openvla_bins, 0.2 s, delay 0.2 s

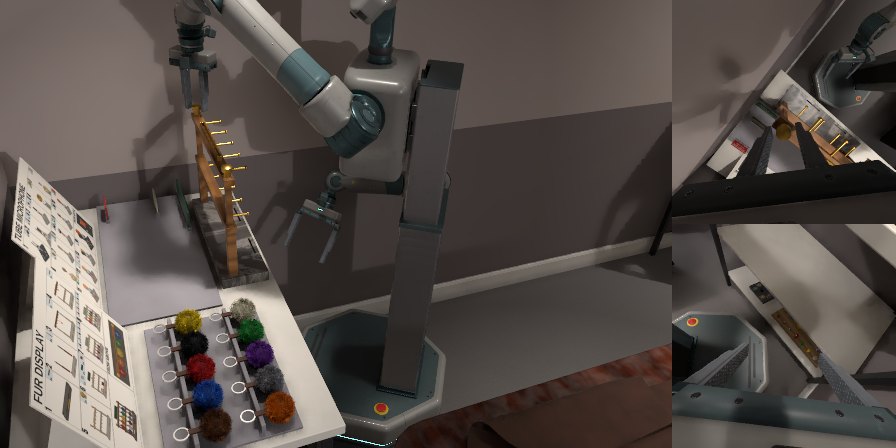R -107 93 2028, -40 92 3, -88 -39 27, 128. L -413 -351 1768, -5 84 54, 94 23 -26, 42. Base. Camera 1828, 5 -84 -54

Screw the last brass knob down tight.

128 128 128 128 128 128 255 128 128 128 128 128 128 4 128 128 128
